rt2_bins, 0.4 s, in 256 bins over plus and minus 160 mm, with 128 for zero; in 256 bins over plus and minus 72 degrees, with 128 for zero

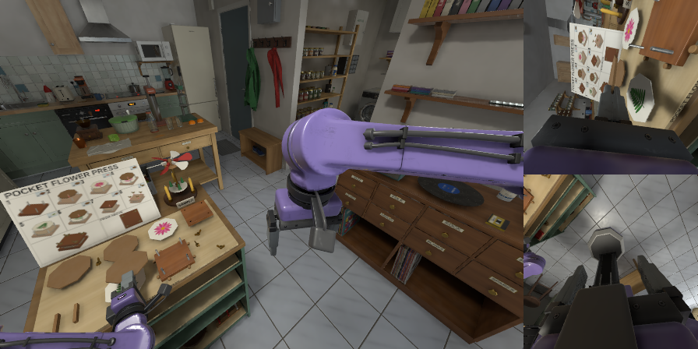R 340 -114 1227, 0 0 -100, 0 -100 0, 94. L 463 349 969, 86 48 -18, -17 -8 -98, 3. Camera 138 -12 1536, 81 -11 -57, -14 -99 0

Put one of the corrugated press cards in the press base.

0 128 128 128 128 128 128 0 158 70 116 129 126 128 255
